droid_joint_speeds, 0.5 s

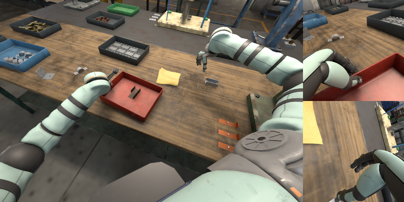R joints 34 86 -25 93 85 -83 54, 501 -534 95, -18 -20 -96, 96 -27 -12, 54, tips 12 6 105, 18 73 105, 4 73 105. L joints 60 14 -46 82 38 -91 133, 609 -45 40, 27 -51 -82, -85 -53 5, 0, tips 13 -35 104, 17 -47 105, 3 -47 105. Torso joints 240. Camera 133 -35 495, 52 -29 -81, -42 -91 5

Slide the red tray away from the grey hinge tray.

[0.03, 0.07, -0.14, 0.00, -0.06, -0.40, 0.75, 0.31, 0.000, 0.000, 0.000, 0.000, 0.000, 0.000, 0.000, 0.000, 0.000, -0.05, -0.21, -0.07, 0.12, -0.07, -0.30, 0.24, 1.00, 0.000, 0.000, 0.000, 0.000, 0.000, 0.000, 0.000, 0.000, 0.000, 0.000]
